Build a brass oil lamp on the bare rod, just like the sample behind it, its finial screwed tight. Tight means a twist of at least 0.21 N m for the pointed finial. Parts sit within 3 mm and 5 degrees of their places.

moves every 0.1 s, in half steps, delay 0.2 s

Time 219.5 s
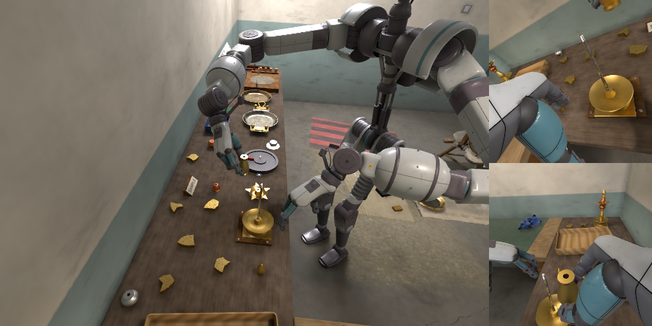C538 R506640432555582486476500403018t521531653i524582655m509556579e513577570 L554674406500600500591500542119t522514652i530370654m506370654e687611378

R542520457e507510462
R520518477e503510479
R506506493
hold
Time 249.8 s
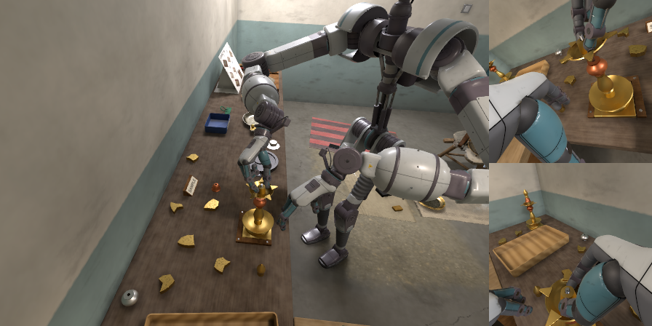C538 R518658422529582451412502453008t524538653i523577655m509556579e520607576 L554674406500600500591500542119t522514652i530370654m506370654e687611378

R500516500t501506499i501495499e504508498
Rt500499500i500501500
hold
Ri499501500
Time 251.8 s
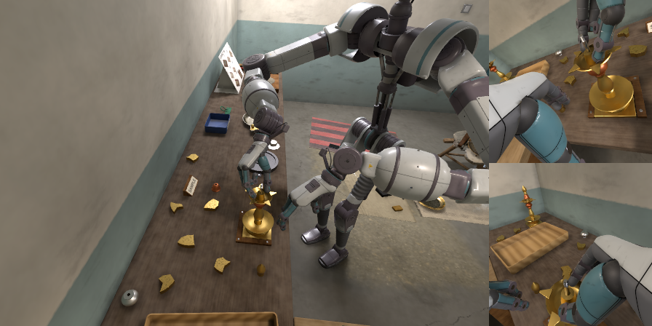C538 R517659423528582451412502453020t521529653i523586655m509554593e521607578 L554674406500600500591500542119t522514652i530370654m506370654e687611378

R453474590t500499500e489466586
R445480605500506500500t500496500i499504499e497472603
R443490610500512500500t500494500i499506499e506480605
R444506614500518500500i499505500e515494603
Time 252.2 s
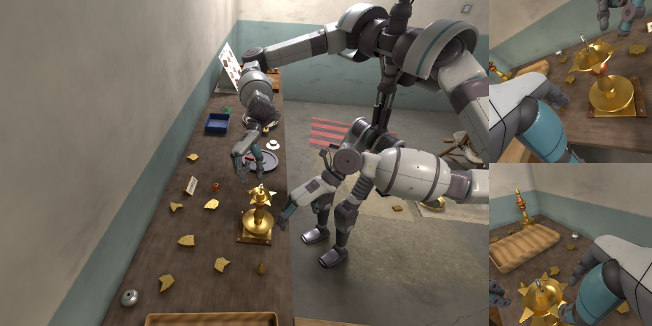C538 R508654440527582450411501455021t521529653i523587655m509554593e519602595 L554674406500600500591500542119t522514652i530370654m506370654e687611378

R444514612500522500500e522502600
R445526609500526500500e527510591
R445532605500530500500e531514582
R446544602500532500500e534518575
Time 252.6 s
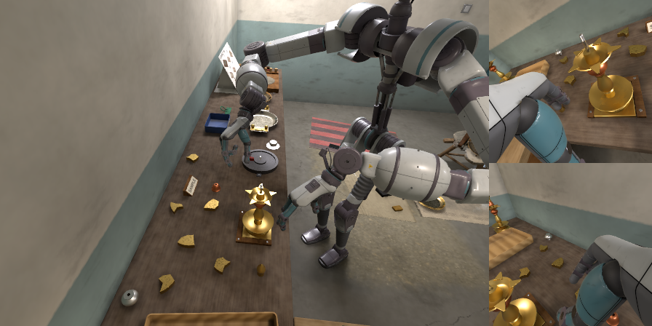C538 R495657465518582446405501470028t521524653i522592655m509554593e524602617 L554674406500600500591500542119t522514652i530370654m506370654e687611378

R446550598498530501500e535520566
R447564590500528500500e533524553
R450578578501528502500e530532537
R457590551501524502500e524542509
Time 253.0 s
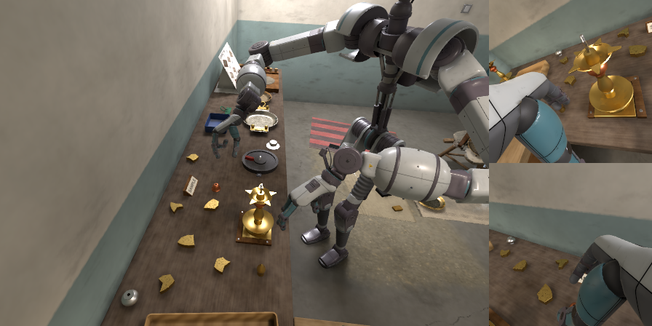C538 R483668486505582443400501492028t521524653i522592655m509554593e531606631 L554674406500600500591500542119t522514652i530370654m506370654e687611378

R468600521501518502500e517552485
R483580497e511546475
R495554485500504500500e504532474
R499524487
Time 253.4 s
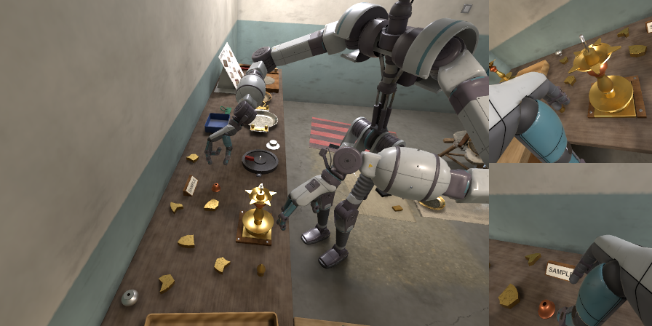C538 R476687493497582443400500505028t521524653i522592655m509554593e535616630 L554674406500600500591500542119t522514652i530370654m506370654e687612378

hold
R500502500
hold
R500502496
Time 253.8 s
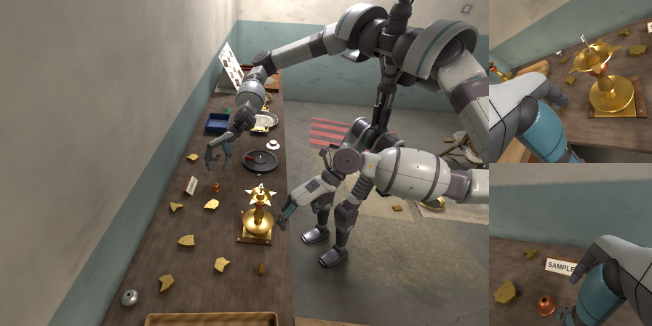C538 R475690492497582443400500506028t521524653i522592655m509554593e535618628 L554674406500600500591500542119t522514652i530370654m506370654e687611378

R499506483
R499512470
R497522455
R496528449
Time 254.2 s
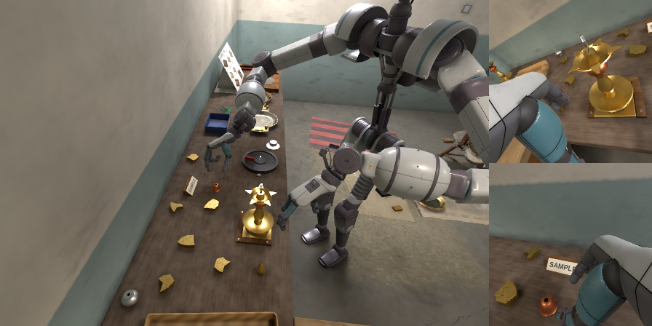C538 R475692488497582443400500506028t521524653i522592655m509554593e535619625 L554674406500600500591500542119t522514652i530370654m506370654e687611378

R498540453e496526449
R499544463e501524455
R499540478e505522472
R500528491
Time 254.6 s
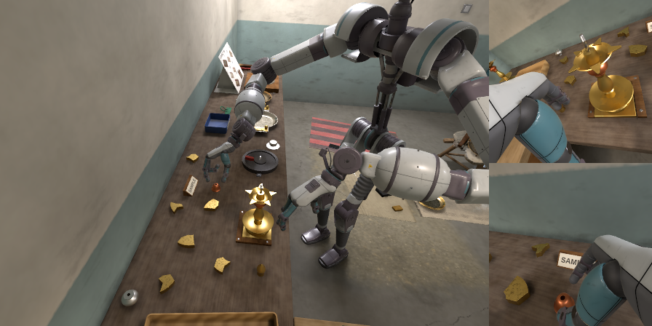C538 R475700479497582443400501505028t521524653i522592655m509554593e534625615 L554674406500600500591500542119t522514652i530370654m506370654e687611378

R501516497
hold
hold
hold
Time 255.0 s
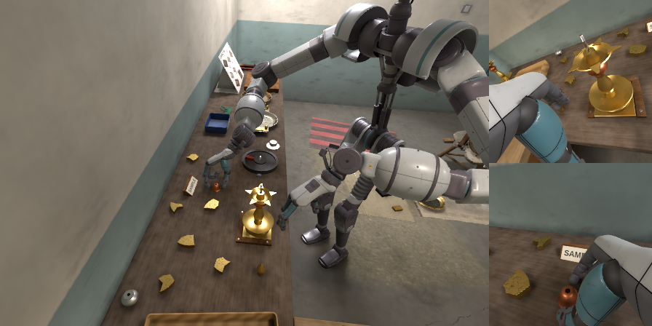C538 R474703477497582443400500506028t521524653i522592655m509554593e535627612 L554674406500600500591500542119t522514652i530370654m506370654e687611378

R503502501
R504500500t500503500i500497500
R503500501t500506500i501494500
hold
